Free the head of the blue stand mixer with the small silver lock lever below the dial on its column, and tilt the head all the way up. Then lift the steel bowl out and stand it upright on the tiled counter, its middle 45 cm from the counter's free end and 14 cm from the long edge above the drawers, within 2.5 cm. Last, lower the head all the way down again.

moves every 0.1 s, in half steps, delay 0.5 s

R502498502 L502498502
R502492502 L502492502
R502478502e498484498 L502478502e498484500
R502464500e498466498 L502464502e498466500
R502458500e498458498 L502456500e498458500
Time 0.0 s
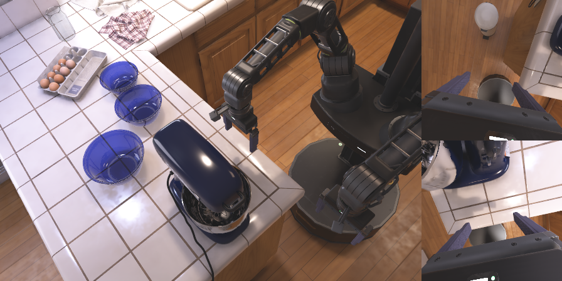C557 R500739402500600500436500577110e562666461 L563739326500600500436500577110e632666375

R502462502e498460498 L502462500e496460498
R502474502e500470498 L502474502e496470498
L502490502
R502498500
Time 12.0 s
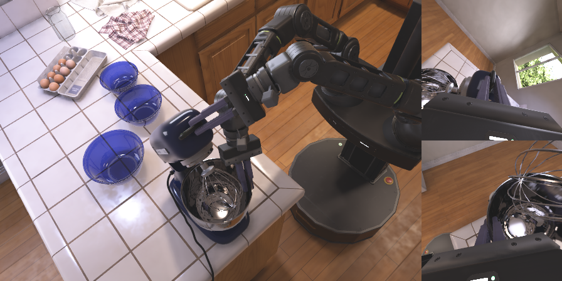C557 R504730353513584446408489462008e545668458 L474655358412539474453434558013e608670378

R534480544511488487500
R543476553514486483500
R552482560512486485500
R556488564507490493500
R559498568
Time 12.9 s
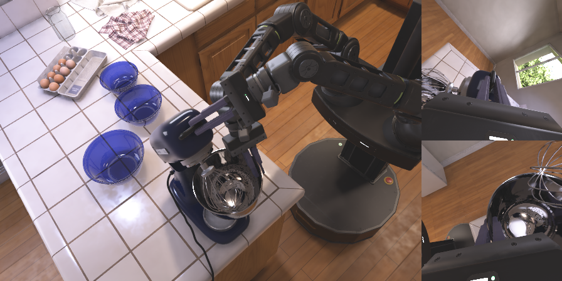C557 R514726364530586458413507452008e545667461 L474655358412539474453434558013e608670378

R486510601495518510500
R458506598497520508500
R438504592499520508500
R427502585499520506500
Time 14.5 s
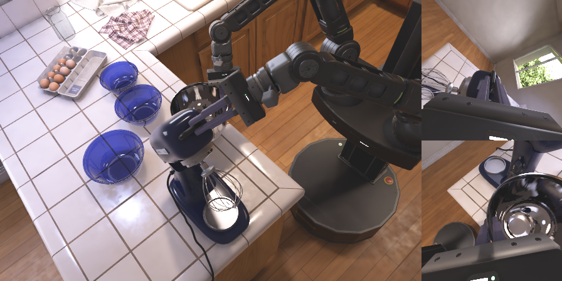C557 R485736430501585447400496492008e560655494 L474655358412539473453434558013e608670377

R502510502
hold
hold
hold
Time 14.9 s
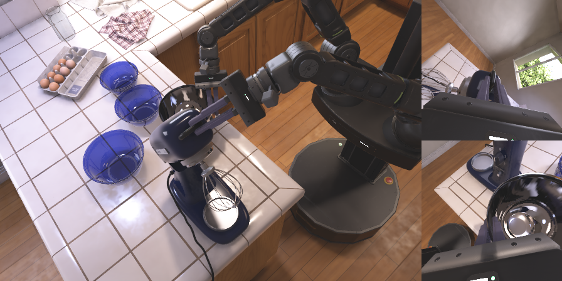C557 R478742431499584446400496495008e556657493 L474655358412539473453434558013e608670378

hold
hold
hold
hold
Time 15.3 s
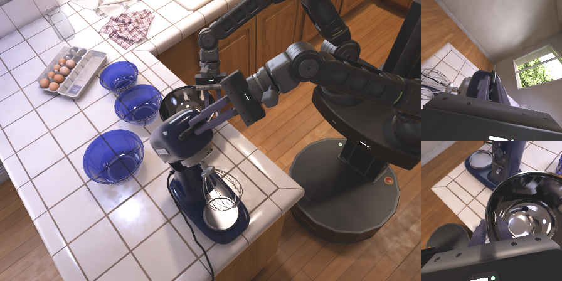C557 R478744431498585447400495495036e555658492 L474655358412539473453434558013e608670378

R503490506500500500508 L506498499508498505500
R503480512 L515506490511498509500
R504468519 L527518475519498514500
R506460523 L538530462524498517500
R507454527498500502500 L547544451528498519500
R507454529496500500522 L548554449530498521500
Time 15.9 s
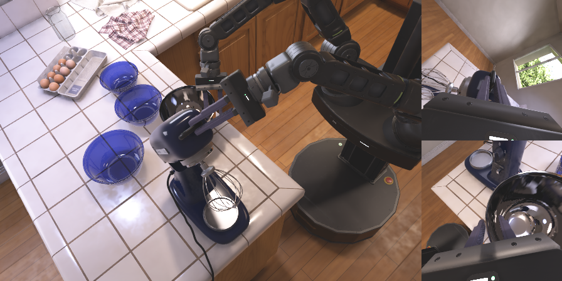C557 R478743431498585447400495495036e555657493 L474655358412539474454433558013e609669377

R512456535492500499500 L543556452532498521500
R518462540488498501500 L538554460530498521500
R519474532488500501500 L527542473524500517500
R514486520492500499500 L514522485517500510500
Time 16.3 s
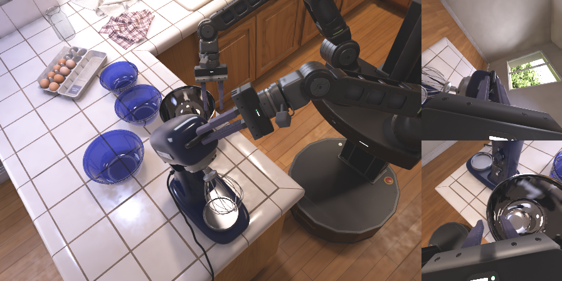C557 R478737436498585447400495495044e558656494 L479659352408532478462422549014e619666367

R511490513494500499500 L509512495513498507500e499482526
R511492513494500501500 L508524497512500503500e502496504
R513492513492500501500 L509522495512500505500e510526459
R513492511492500499500 L509522495513500507500e514542439
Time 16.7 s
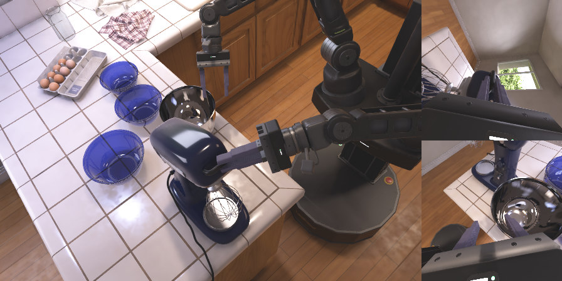C557 R481728443498581441400494496066e563654497 L488672341404520483475409532013e637662360

R514490518492500499500 L511530493517500512500e516558427
R519486526488500501500 L513546489522500516500e517586411
R521484526486500501500 L515552488526502519500e516610407
R518488522488500499500 L511548491526502519500e508614422
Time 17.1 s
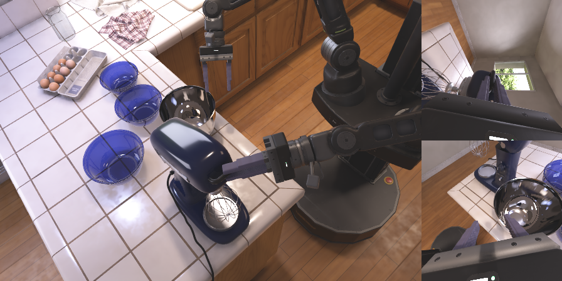C557 R484726446497578437400494496066e567653499 L490677339403517485479406526013e639660362

R512492517492498499500 L507540495522502516500e504602444
L504530498519502514500e500588462
L502520500515502510500e494566477
L500512504511502507500e495550485
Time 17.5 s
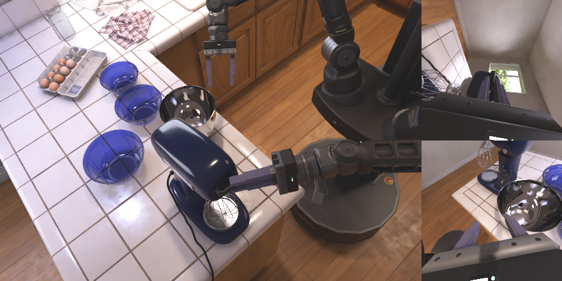C557 R487724450497572431400493497066e570653500 L493686334402509485489402515013e644674345

R502498502 L500504504510502505500e495532491
L497500506508502505500e496520496
L497496506
L497496506506502503500
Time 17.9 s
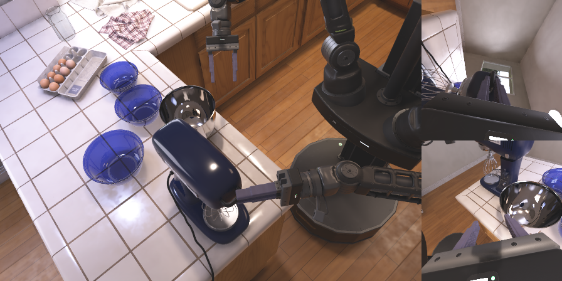C557 R489722453498569428400493496066e572652501 L496696332401500486499400502013e647697331

L497494506506502503500
L497494506506502503500
L497492508
L497492506506502503500
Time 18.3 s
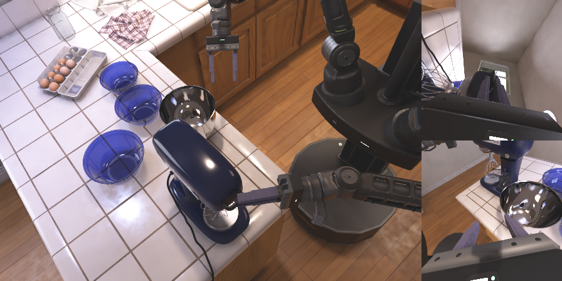C557 R489722453498569428400493496066e572652501 L496699331401498486503400498013e647706329

L497494506
L497494506506502503500
hold
L497494506506500503500
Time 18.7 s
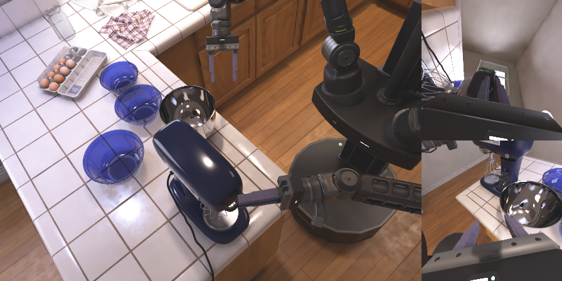C557 R489722453498569428400493496066e572652501 L496700331401497486504400497013e647709328

L497506506506500503523
L497508506506500503500
hold
hold
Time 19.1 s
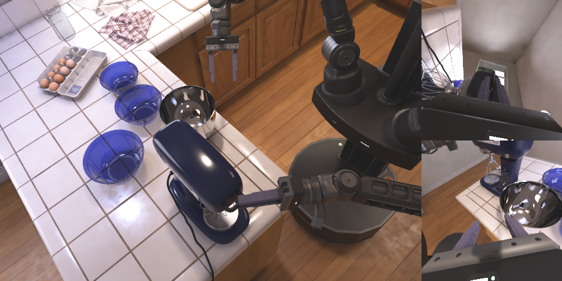C557 R489722453498569428400493496066e572652501 L496701331401496487505400496013e647711328

hold
L502500502
hold
hold
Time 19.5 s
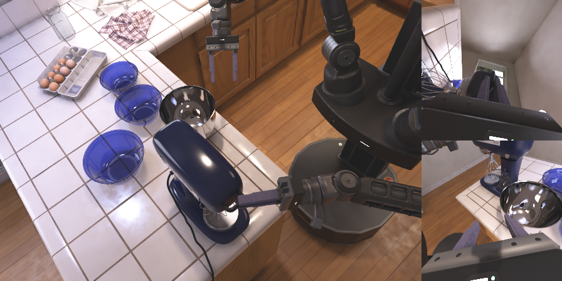C557 R489722453498569428400493496066e571652501 L496701331401495486506400494016e647714327

hold
hold
hold
hold
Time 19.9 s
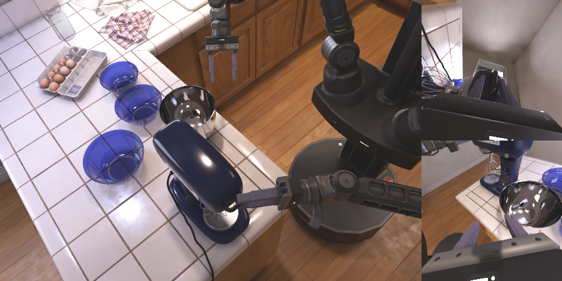C557 R489723453498569428400493496066e571652501 L496702331401495486506400493036e646714327

R504498500
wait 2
L524498504500500500530
L548500507
L573500510
L587502513
L575502512
L554502508
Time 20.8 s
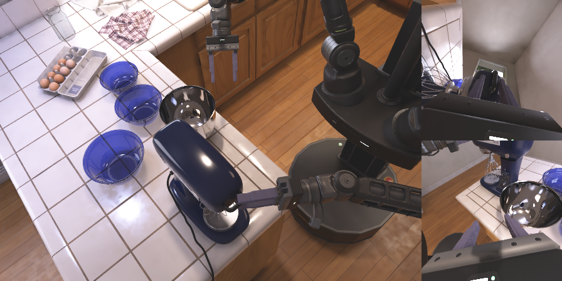C557 R489722453498569428400493496066e572652501 L496702331401495486506400493036e648714327

L528500505
hold
hold
hold
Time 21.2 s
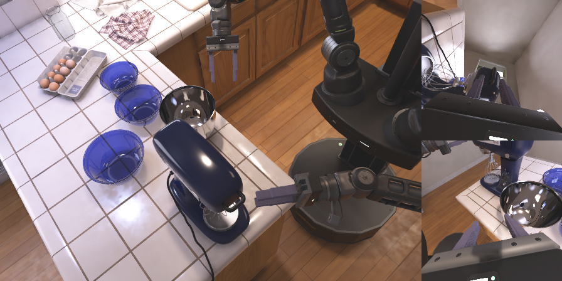C557 R489722453498569428400493496066e572652501 L510703333401495486506400493044e660714327

hold
hold
hold
hold
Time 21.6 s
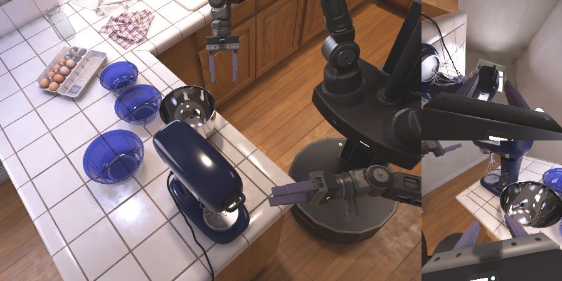C557 R489722453498569428400493496066e572652501 L517703334401495486506400493066e667714327

hold
hold
hold
hold
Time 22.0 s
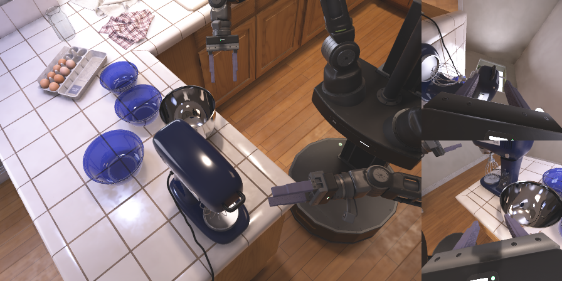C557 R489722453498569428400493496066e572652501 L517703334401495486506400493066e667714327

hold
hold
hold
hold
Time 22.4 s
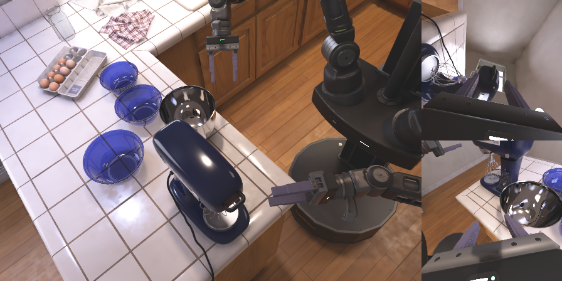C557 R489722453498569428400493496066e572652501 L517703334401495486506400493066e667714327

done
